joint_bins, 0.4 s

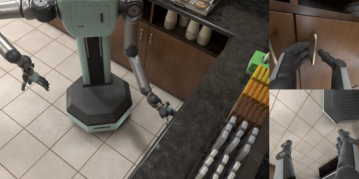R joints 77 95 -122 137 -54 -30 31, 208 -387 628, 0 0 -100, 0 100 0, 126, tips 0 -75 145, 23 74 147, 0 74 147, -23 74 147. L joints -5 -1 18 66 14 29 98, 543 470 551, 86 50 0, 50 -86 0, 20, tips 0 19 144, 23 -19 146, 0 -19 146, -23 -19 146. Torso joints 586. Camera 1262 13 1915, -59 14 -79, 16 99 5

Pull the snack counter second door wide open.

128 128 128 128 128 128 128 255 128 128 128 128 128 128 128 128 128 128 128 128 130 129 128 126 128 128 128 38 128 128 129 128 129 129 128 129 129 128 129 129 128
